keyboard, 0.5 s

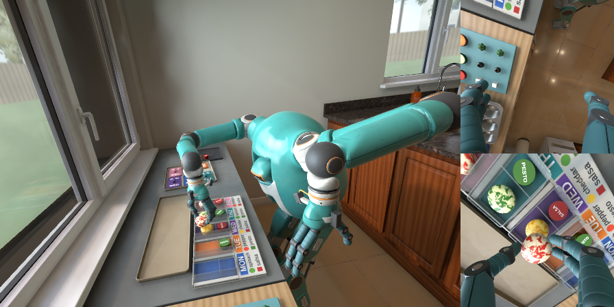R -156 516 730, 3 100 -2, 84 -4 -54, 45, tips 0 -34 145, 12 27 146, -12 30 146. L 173 413 405, 1 100 -2, 92 -1 40, 126, tips 0 83 141, 12 -82 142, -12 -82 142. Base. Camera 604, -3 34 94, 100 9 0

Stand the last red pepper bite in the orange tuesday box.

R> d13 f11 s73 q7 x15
